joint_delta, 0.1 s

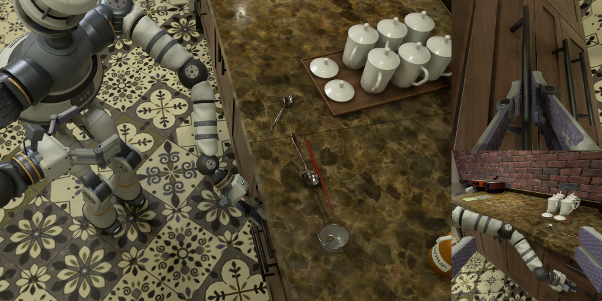R joints 141 78 89 107 -11 -58 119, 381 -166 520, 12 98 -13, 99 -11 2, 120. L joints 98 6 61 54 19 43 44, 676 70 34, 83 1 -56, -49 -48 -73, 11. Torso joints 360. Camera 893 -464 1208, -31 48 -82, 83 56 1

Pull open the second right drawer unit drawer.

R501502500502500500500500 L502501501522493520509489
